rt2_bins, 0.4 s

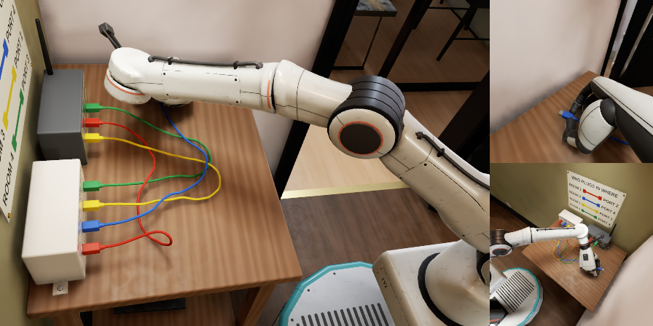R 620 -598 1, 26 -47 -84, -89 -45 -2, 1, tips 24 49 154, 26 81 157, 10 61 92, -14 58 83, -30 58 75. Base. Camera 673 212 717, -25 -60 -76, -96 21 16

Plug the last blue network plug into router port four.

0 128 128 132 128 128 130 255 128 128 128 128 128 128 128 130 125 128 130 126 127 129 126 128 128 128
